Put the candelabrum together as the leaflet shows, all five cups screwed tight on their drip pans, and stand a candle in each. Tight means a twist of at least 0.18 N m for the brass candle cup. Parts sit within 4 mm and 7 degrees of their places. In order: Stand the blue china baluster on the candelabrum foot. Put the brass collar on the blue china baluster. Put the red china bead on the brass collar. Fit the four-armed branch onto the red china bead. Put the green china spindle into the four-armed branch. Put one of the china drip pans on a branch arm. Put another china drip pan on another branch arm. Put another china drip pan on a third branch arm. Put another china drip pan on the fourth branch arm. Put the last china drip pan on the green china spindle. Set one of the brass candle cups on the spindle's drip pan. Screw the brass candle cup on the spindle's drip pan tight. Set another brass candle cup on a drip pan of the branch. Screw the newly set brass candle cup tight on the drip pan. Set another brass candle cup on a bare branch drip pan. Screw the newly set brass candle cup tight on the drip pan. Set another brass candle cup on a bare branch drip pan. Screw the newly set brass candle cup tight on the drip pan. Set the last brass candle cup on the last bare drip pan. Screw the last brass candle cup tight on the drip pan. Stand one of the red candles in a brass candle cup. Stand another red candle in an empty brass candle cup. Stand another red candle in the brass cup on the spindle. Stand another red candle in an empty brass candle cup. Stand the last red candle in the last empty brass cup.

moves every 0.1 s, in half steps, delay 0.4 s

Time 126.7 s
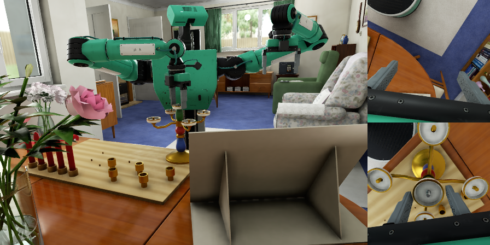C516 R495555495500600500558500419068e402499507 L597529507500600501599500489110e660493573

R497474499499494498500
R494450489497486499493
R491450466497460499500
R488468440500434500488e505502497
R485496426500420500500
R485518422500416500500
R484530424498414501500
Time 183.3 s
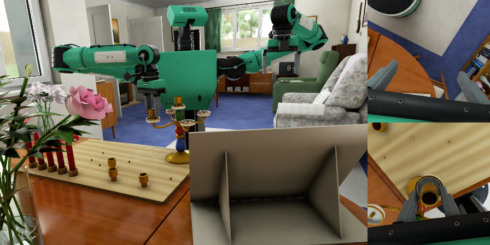C516 R470559487501600500429500570040e382506517 L597529507500600501599500489110e659494573

R498502501500430500500
R497502504500474500500
R503500505
hold
hold
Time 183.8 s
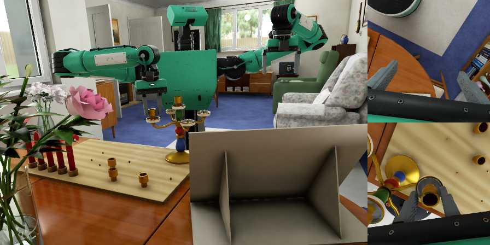C516 R470559487500600500408500461037e382511516 L597529507500600501599500489110e660494573

R502500504499544498500e499486503
R502500504499588498500
R502500504499608498500e500480504
R502500504501610497500
R504500503501610497500e503474505
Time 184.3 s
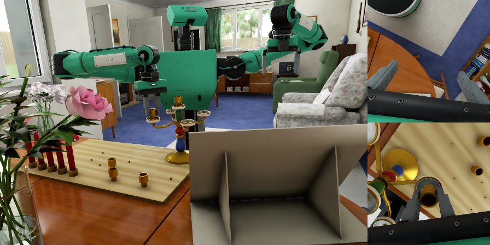C516 R470559487500600500413500450030e382512516 L597529507500600501599500489110e660494573

R504500503499610498500
R504500503499610498500
R504500503499610498500
R504500503499610498500e505474504
R504500503499612498500
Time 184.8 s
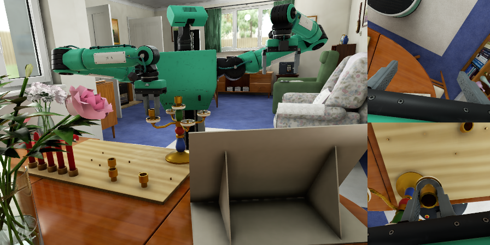C516 R470559487500600500407500536030e382507517 L597529507500600501599500489110e660494574

R504500503499610498500
R504500503499610498500e505476504
R504500503499610498500
R504500503499610498500
R504500503499612498500e507472505
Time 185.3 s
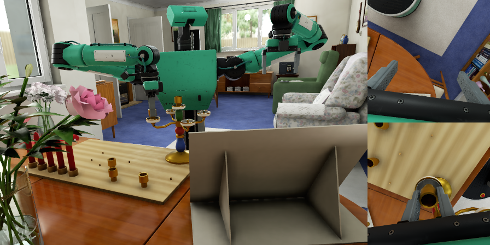C516 R470559487500600500488500599029e382502518 L597529507500600501599500489110e659494573

R504500503499606498500
R504500503499584498500
R504500503500558500500
R504500503500546500500
R504500503500542500500e506482503
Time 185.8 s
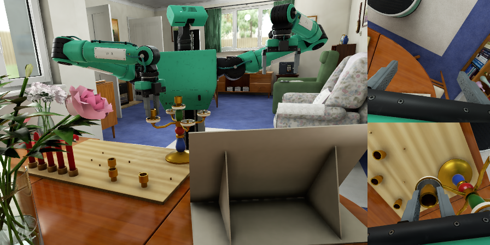C516 R470560487499600500576500565029e383497520 L597528507500600501599500489110e660494573

R504500503500542500500
R502500504500542500500
R502500504500542500500
R504500503500542500500
R504500503500542500500
